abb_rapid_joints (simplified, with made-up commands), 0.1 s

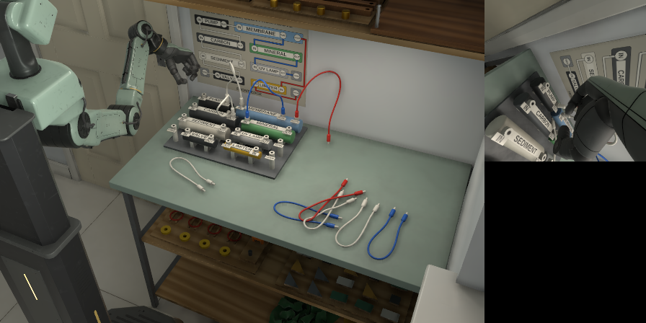R joints -17 50 75 -41 -103 -10, 759 50 194, -22 -60 -77, 97 -12 -19, 13, tips 21 34 128, 23 79 131, 8 53 90, -13 48 80. Torso joints 582. Base. Camera -678 -902 1249, 67 35 -65, 43 -90 -4
MoveAbsJ [-17.0,49.9,74.6,-41.4,-102.9,-10.2], v10, fine, tool0;
g_MoveTo 13.3;
Set_thumb [21.5,33.5,128.4];
Set_index [23.5,79.2,130.8];
Set_middle [7.5,52.5,89.8];
Set_ring [-13.3,48.2,79.8];
Set_torso [582.4];
Set_base [0.0,0.0,0.0];

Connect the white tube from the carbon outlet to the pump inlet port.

MoveAbsJ [-15.4,46.2,78.8,-47.9,-100.4,-11.4], v300, fine, tool0;
g_MoveTo 12.2;
Set_thumb [22.0,34.1,128.4];
Set_index [23.4,78.9,130.8];
Set_middle [7.5,52.6,90.0];
Set_ring [-13.3,48.5,79.4];
